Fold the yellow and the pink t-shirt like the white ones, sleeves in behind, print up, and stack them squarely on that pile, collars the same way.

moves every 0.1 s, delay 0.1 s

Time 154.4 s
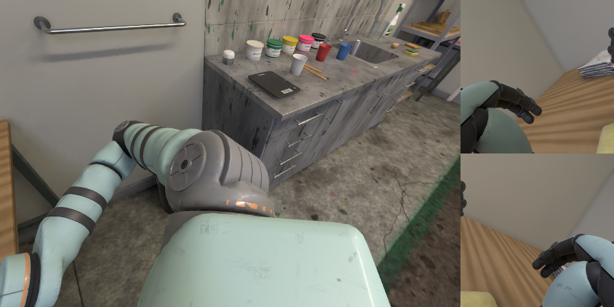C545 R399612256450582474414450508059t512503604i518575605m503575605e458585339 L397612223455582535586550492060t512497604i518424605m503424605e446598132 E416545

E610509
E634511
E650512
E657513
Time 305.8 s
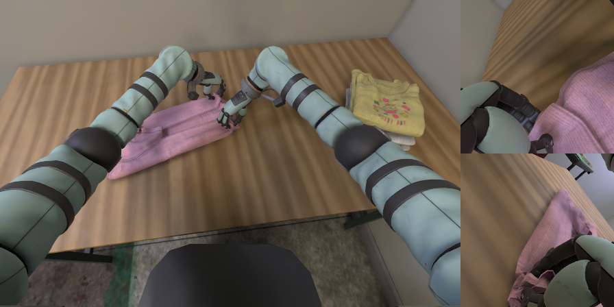C560 R502628349495600498408495462008t514534600i517553603m504556604e561583299 L487629378499600506417502444008t514466600i517447603m504444603e436584298 E500552

R498500498t499497502m500498501 L497502497t500503502m500501501
R498501498t499497501i500499500 L497502497t500504502i500501501
R498501498t500496501i500501500m500500501 L497503497t500505502i500500501
R498501498t499494502i501503501m500502501 Lt499508503i500498502m500500501
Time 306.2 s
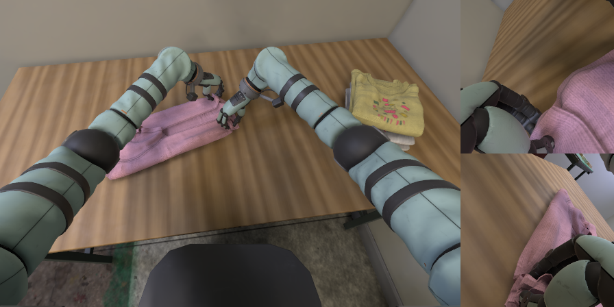C560 R501628349495600498408495462009t513531602i517552604m504553604e561583299 L486629377499600506417503444008t513468602i517447604m504446604e435584298 E500552

R498501499t499494502 L497504498t499508503
R498501499t499496502i500501501m500500501 L496504497t499506502i501500501m500502501
R498502499t500501500i500499500 L496504497t500500501i500502499m500502499
R498502499t501509498i500494498m500497499 L497504498t501494499i500506498m500503499
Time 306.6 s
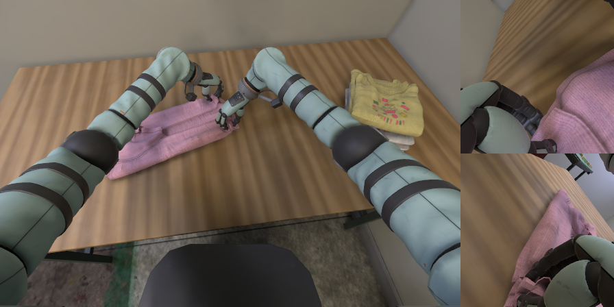C560 R500628348495600498408495462014t513527604i518553605m504553605e560583299 L485629377499600506417503444013t513471604i517446606m504446606e434585298 E500552

R498502498t502518494i499489496m500494498 L497503498t501490497i500509497m500504498
R498501498t502521491i499487495m500493497 L497503497t501489496i500509498m500504499
R498500498t503521491i499487495m500493498 L497503497t502485494i499511496m500505498
R498501498t503520491i500486495 L497502498t502483492i499513495m500506498
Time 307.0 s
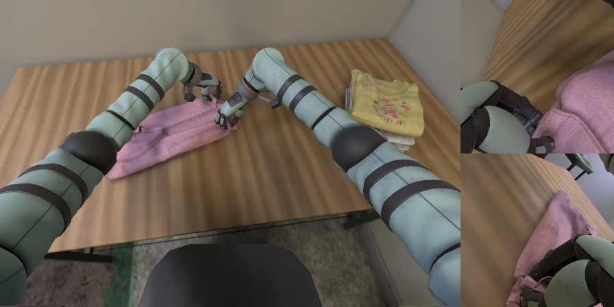C560 R499628348495600498408495462005t513532602i517549604m504550604e560583299 L485629377499600506417503444004t513466603i518450604m504449604e433585297 E500552

Rt503520490m500493497 L497502498t503480490i499515493m500507497
R499501499t503521490i500485494m500492497 Lt503480490i500516494m500507497
R499501499t503522490 L498502498t503480490
Ri498484494 Li500516493m501508497
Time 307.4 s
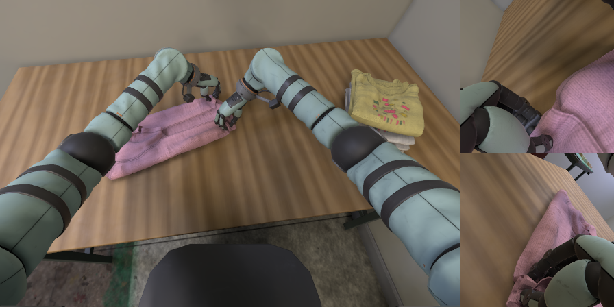C560 R499628348495600498408495462004t513533603i519549604m503549604e560583299 L484629376499600506417503444002t512465602i517450604m503450604e432586297 E500552

Ri497484493m501492497 Lt503479489i498516493
Rt503523489
Rm501492497
Lt503478489i498516493
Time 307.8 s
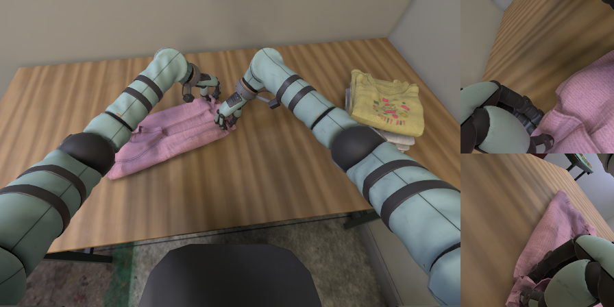C560 R498628348495600498408495462004t513532603i518549605m503549604e560583299 L484629376499600506417503444002t513465603i519451604m504450604e432586297 E500552

hold
Ri500484493m500492496
R500501499 Lm500509496
R500499499 L498500498
R499497498 L498498498
